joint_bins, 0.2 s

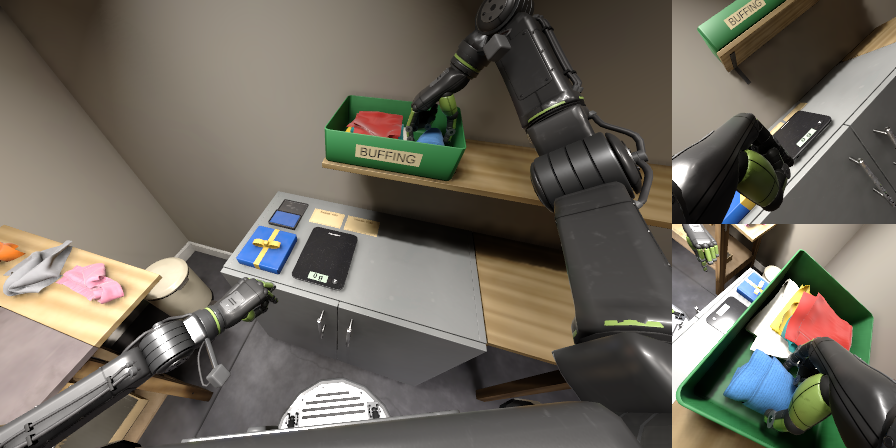R joints 93 29 -51 48 83 -107 -48, 583 -265 1183, -12 -21 -97, 35 90 -24, 39, tips 15 10 124, 15 84 125, 6 44 75, -10 40 66, -21 39 59. L joints -9 60 -32 131 23 -19 19, 346 133 892, 34 -34 -88, -63 61 -48, 0, tips 21 -44 81, 17 -48 125, 6 -43 74, -10 -40 66, -22 -39 60. Torso joints 476. Base. Camera 101 -6 1443, 66 -5 -75, -8 -100 0

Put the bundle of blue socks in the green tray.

130 128 128 128 127 127 128 106 128 128 128 128 128 128 128 128 128 128 128 128 128 128 128 128 128 128 128 128 128 128 0 128 128 128 128 128 128 128 128 128 128 128 128 128 128 128 128 128 128 128
